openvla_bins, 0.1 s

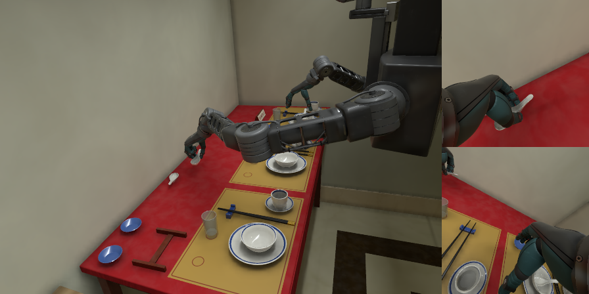R 377 -193 1441, 11 89 44, -79 -19 59, 96, tips 15 -12 123, 21 106 124, 4 106 125, -13 107 122. L -102 40 1319, 13 85 51, 95 3 -30, 14, tips 16 -33 124, 23 -60 125, 6 -64 125, -10 -43 57. Base. Camera 1435, -11 -89 -44

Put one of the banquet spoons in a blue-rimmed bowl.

128 128 128 128 128 128 255 128 128 128 128 128 128 128 128 128 128 128 128 135 130 112 131 129 127 1 128 128 128 128 128 128 128 128 128 128 128 128 128 128 128
